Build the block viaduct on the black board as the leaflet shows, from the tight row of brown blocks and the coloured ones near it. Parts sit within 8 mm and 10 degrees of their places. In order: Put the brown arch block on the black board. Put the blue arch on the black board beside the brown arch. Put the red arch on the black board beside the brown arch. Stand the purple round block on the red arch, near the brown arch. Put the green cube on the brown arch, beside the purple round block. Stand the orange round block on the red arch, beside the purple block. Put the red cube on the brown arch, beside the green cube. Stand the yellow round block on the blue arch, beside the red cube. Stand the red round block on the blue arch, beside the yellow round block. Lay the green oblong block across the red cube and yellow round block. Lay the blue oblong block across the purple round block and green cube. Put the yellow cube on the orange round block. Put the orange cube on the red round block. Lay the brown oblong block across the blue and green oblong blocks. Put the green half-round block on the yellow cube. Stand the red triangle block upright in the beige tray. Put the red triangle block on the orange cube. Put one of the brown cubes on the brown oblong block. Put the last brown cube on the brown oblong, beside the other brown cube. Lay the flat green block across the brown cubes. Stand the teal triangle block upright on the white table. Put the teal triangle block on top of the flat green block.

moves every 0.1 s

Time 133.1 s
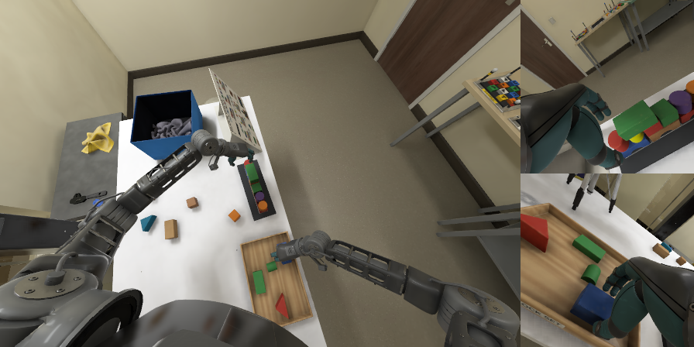C568 R521712242500600498403500477052t515513624i524580625m506580625r490540566e607612217 L473677340499600500405499469062t515492624i524415626m507415625r490460566e388626271 E517569

hold
hold
Rt500506500i500495500m500494500
Rm500490500
Ri500495500m500495500
Rt501500500i500495500m500495500
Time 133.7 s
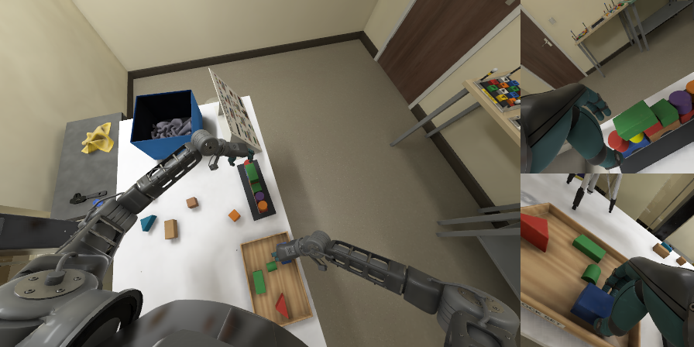C568 R521713242500600498403500477042t515518624i524575625m506574625r490540566e607612217 L473677340499600500405499469062t515492624i524415626m507415625r490460566e388626271 E517569

R500498500t500499500m501500500
R500489502t501506499m500496499
R499479506t502525494i499491498m500490496r500500498
R494472517t504540487i498483496m499482493r500500497
R488470529500499500500t504539484i498480494m499480492
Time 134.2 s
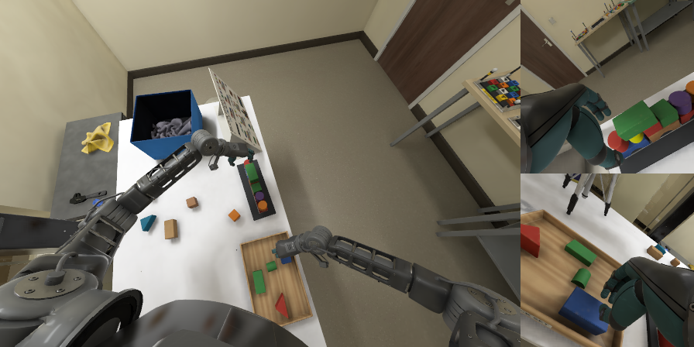C568 R519703247500600499403500477000t518546617i523560623m506559620r490540564e608609218 L473677340499600500405499469062t515492624i524415626m507415625r490460566e388626271 E517569

R483471537t498485505i501506502m500507504r500500502e493494527
R482472541500499500500m501514506
R483474541500498500500
R483475541
R482475541500499500500
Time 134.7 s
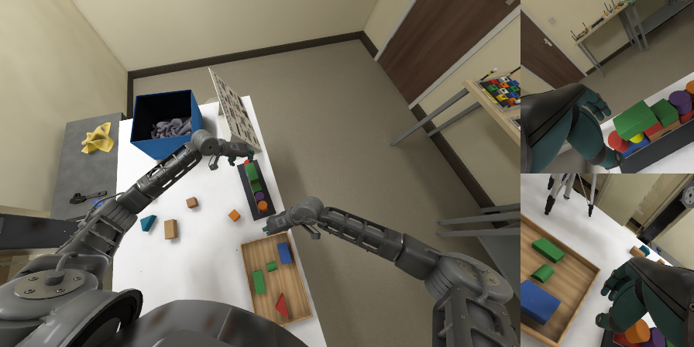C568 R510688269500600499403500474031t515524624i524570625m507570625r490540566e602606233 L473676340499600500405499469062t515492624i524415626m507415625r490460566e388626271 E517569

R482474541500499500500
R482475541500498500500
R482477542
R482481543500499500500
R481485544500499500500
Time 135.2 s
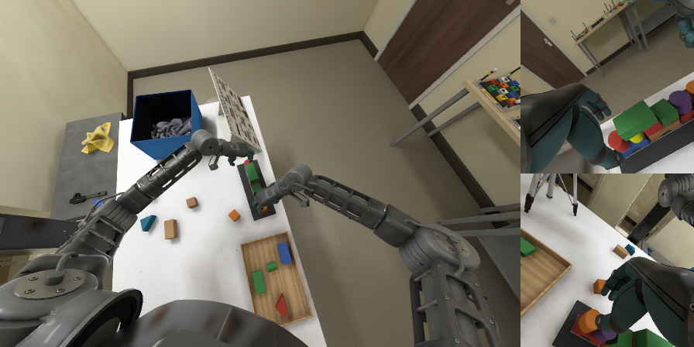C568 R500676293501600498404500471032t515523624i524570625m507570625r490540566e591604248 L473676340499600500405499469062t515492624i524415626m507415625r490460566e388626271 E517569

R481491544500499500500
R482497542500499500500
R486503532
R491507519501499500500
R497506508
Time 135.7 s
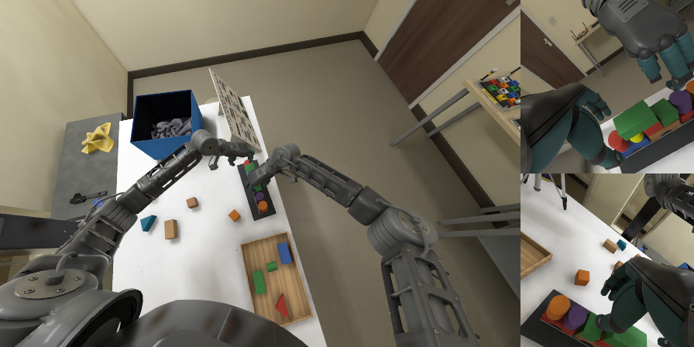C568 R493676310500600498405500470032t515523624i524570625m507570625r490540566e574604259 L473676340499600500405499469062t515492624i524415626m507415625r490460566e388626271 E517569

hold
hold
R500500500
R500501499t500494500i500506500m500506500
R503503491t500490500i500510500m500510500
R508507480500501500500
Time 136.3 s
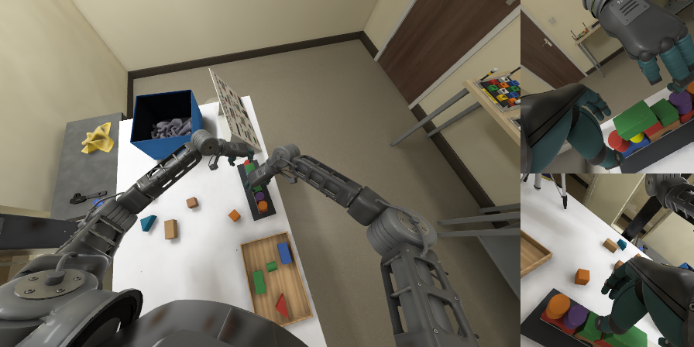C568 R493677309500600499405500470041t515519624i524575626m507575625r490540566e575604259 L473676340499600500405499469062t515492624i524415626m507415625r490460566e388626271 E517569

R515513468
R519516458500502500500
R520518453
R520518452500501500500
R519518453500501500500
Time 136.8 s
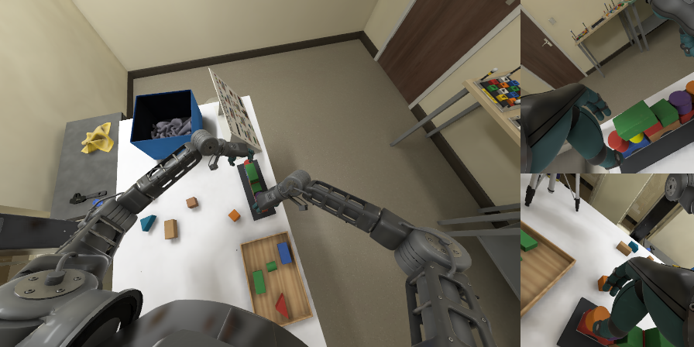C568 R503686286501600499404500472051t515514624i524580625m507580625r490540566e591607245 L473676340499600500405499469062t515492624i524415626m507415625r490460566e388626271 E517569

R520518453500502500500
R520518452
R520518453500501500500e523499470
R520518453500502500500e521498470
R520518453e520498468
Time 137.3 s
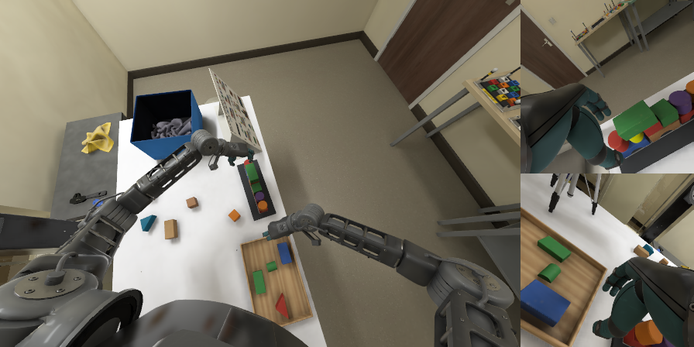C568 R513695260500600500403500475051t515514624i524580625m507580625r490540566e605607228 L473676340499600500405499469062t515492624i524415626m507415625r490460566e388626271 E517569

R519518455500501500500e516498469
R516517461500501500500e513498473
R511516473
R506515485
R503509494
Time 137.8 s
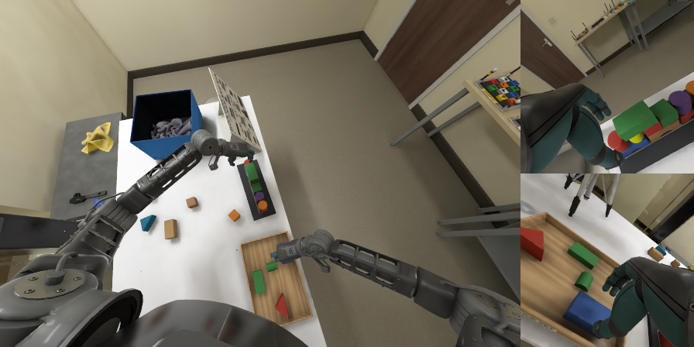C568 R520704242500600500403500477051t515514624i524580625m507580625r490540566e610608216 L473677340499600500405499469062t515492624i524415626m507415625r490460566e388626271 E517569

hold
hold
hold
R499508500
R499516501499501500500
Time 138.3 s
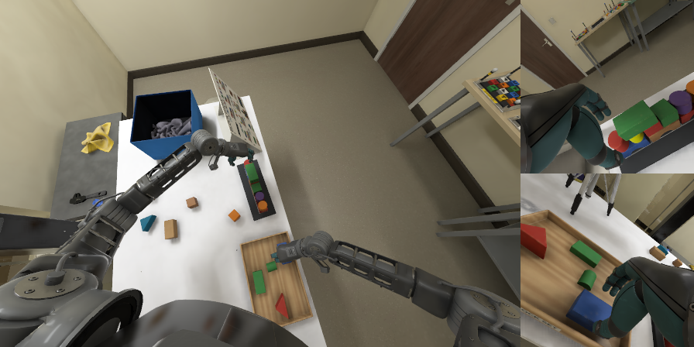C568 R521707241500600499403500477051t515514624i524580625m507580625r490540566e609608216 L473676340499600500405499469062t515492624i524415626m507415625r490460566e388626271 E517569

R500518501
R501516501
R500509500
R500503500
hold
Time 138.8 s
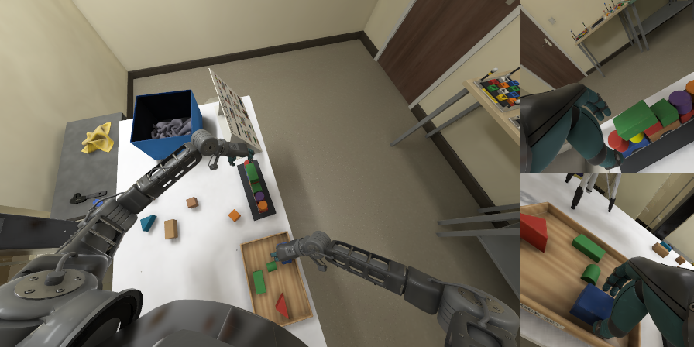C568 R521713242500600499403500478051t515514624i524580625m507580625r490540566e607612217 L473676340499600500405499469062t515492624i524415626m507415625r490460566e388626271 E517569

hold
Rt500507500i500495500m500495500
hold
Ri500495500m500495500
Rt500499500i500495500m500495500
Ri500498500m500495500
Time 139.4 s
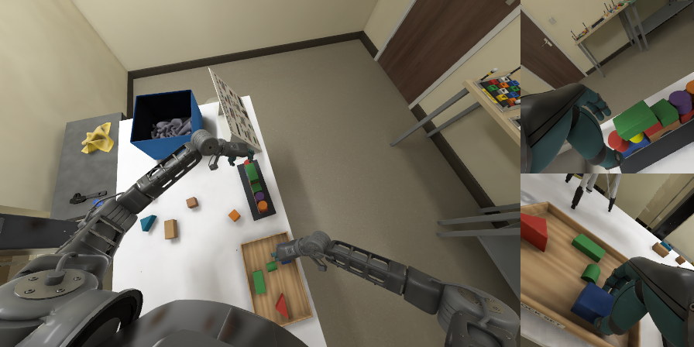C568 R521713242500600499403500478041t515518625i524575626m507575625r490540566e607612217 L473676340499600500405499469062t515492624i524415626m507415625r490460566e388626271 E517569

Rt501516497i499493499m499494498r500500499
R500500500t503535490i498487497m499488496r500500497
Rt505546482i498479494m499482493
R500498500r500500497
R499489501i498476493m500479492r500500497
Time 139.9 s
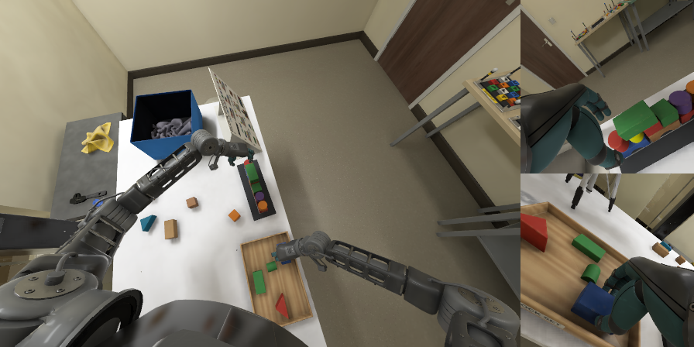C568 R521712242500600499403500478036t515522624i524573625m506573625r490540563e607611217 L473676340499600500405499469062t515492624i524415626m507415625r490460566e388626271 E517569

R498479506t504539485i497478494m499481493
R493472518t503533489i497482496m499484495r500500497
R488468530500499501500t503527492i498486497m499487496r500501497e498491520
R484469538499498501500t502520495i499489498m500490497
R483473541t501516497i499491498m500492498r500501497
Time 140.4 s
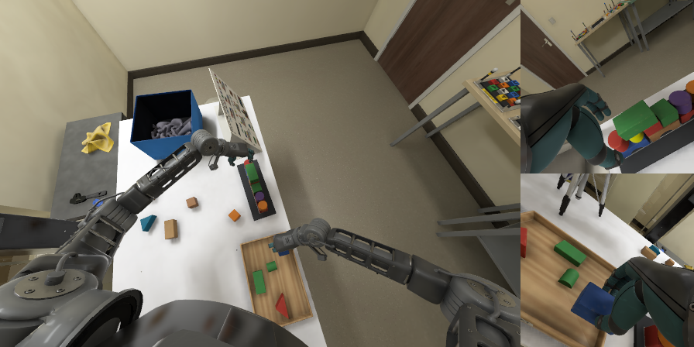C568 R516698253500600498403499476037t515521624i524573626m506573625r490541559e607607224 L473676340499600500405499469062t515492624i524415626m507415625r490460566e388626271 E517569

R482475541500499500500t501513497i499492498m500494498
R482474541500498500500t501513498m500494499r500501498
R483474541t502519496i499490498m500492498
R483474541500499500500t503527492i499486497m499488496r500501500
R482476541500499500500t503533490i498483496m499485495r500501500
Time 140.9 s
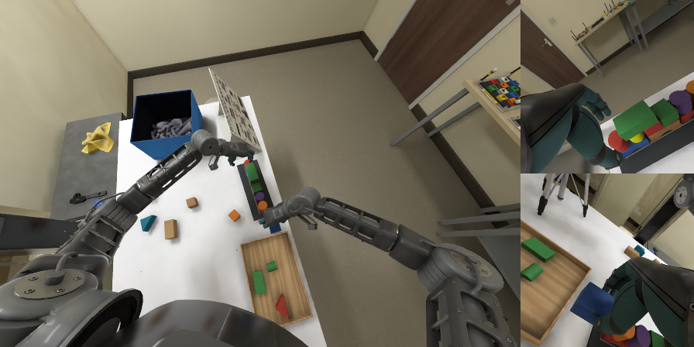C568 R507684276500600498404499474038t515520624i524573625m506573625r490542556e598605239 L473677340499600500405499469062t515492624i524415626m507415625r490460566e388626271 E517569

R482477542500498500500
R482480544t503532490
R481484545501499500500
R481491544501499500500t503529491i499485496m500487495
R482497542500498500500t503528492i499485497m500487496
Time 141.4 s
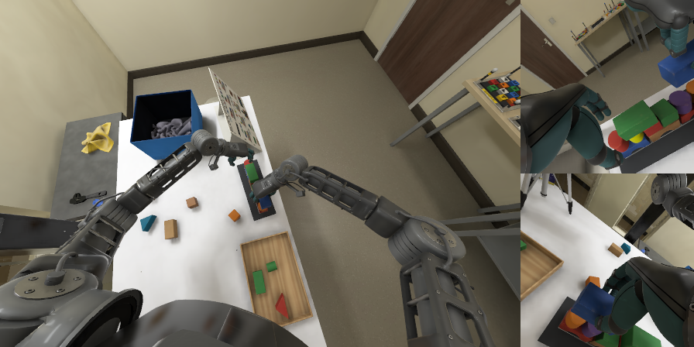C568 R497675300500600498404500471037t515521624i524573625m506573625r490543556e583603254 L473676340499600500405499469062t515492624i524415626m507415625r490460566e388626271 E517569

R486503532t502526493i499486497m500488496
R491506519t502525493i498487497
R497505508t502524494m500489497
Rt502523494i499488497m500490497
R500500500t502522494
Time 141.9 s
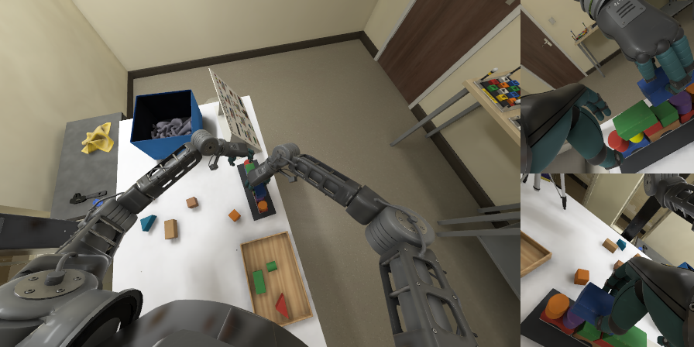C568 R493677311500600498405500470037t514521624i524573625m507573625r490543556e573604260 L473676340499600500405499469062t515492624i524415626m507415625r490460566e388626271 E517569

Rt502522495i499489498
Ri498488498m499490497
Rt502526493i498487497m499488496
R499504500
R498512499
